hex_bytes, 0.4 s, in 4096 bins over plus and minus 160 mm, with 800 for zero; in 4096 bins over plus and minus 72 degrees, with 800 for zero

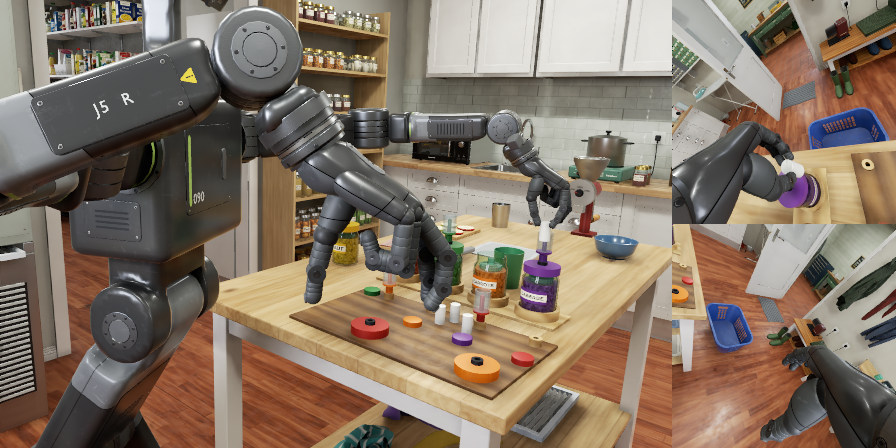R 38 165 472, 0 100 0, 100 0 1, 91, tips 15 -6 124, 24 100 125, 6 100 125, -10 41 66, -21 39 60. L 460 234 1159, 0 100 -1, -97 0 25, 14, tips 15 -31 124, 24 -59 126, 7 -60 125, -10 -42 56, -22 -41 51. Base. Camera 480, 1 21 98, 100 -3 0

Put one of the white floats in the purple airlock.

8008008008008008000D18008008008008008008008008008008008008008008005617737107FD7FE763FFF800800800800800800800800800800800800800800800800800800
